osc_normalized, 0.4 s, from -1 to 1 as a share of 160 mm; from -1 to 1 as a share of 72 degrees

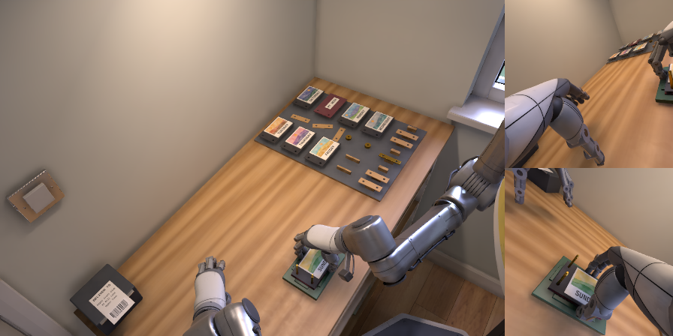R 421 -67 35, 2 -1 -100, 95 -32 3, 67, tips 12 8 134, 26 92 135, 6 92 135, -11 45 63. L 610 87 66, 5 -33 -94, -53 79 -31, 104, tips 9 10 133, 25 -112 135, 6 -113 135, -11 -113 131. Base. Camera 342 416 956, 28 -60 -75, -94 -33 -9

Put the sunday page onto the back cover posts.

[0.004, -0.001, 0.081, 0.000, 0.000, 0.000, -0.38, -0.001, -0.025, 0.000, 0.000, 0.020, 0.000, 0.000, 0.020, 0.001, 0.000, 0.000, 0.000, 0.000, 0.000, 0.000, 0.000, 0.000, 0.000, -1.00, 0.000, 0.000, 0.000, 0.000, 0.000, 0.000, 0.000, 0.000, 0.000, 0.000, 0.000, 0.000, 0.000, 0.000, 0.000]
